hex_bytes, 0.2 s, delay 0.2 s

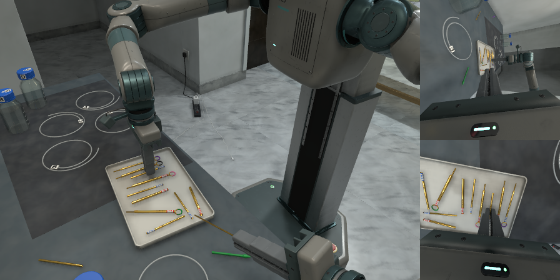R -170 600 657, 0 100 1, -48 -1 87, 4. L 56 482 339, -64 34 69, -23 -94 25, 3. Base. Camera 1425, 0 61 80, 100 0 0

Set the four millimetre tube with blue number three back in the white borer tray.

80480580280F8077F6D9E7FC805802800800800F5A800800800
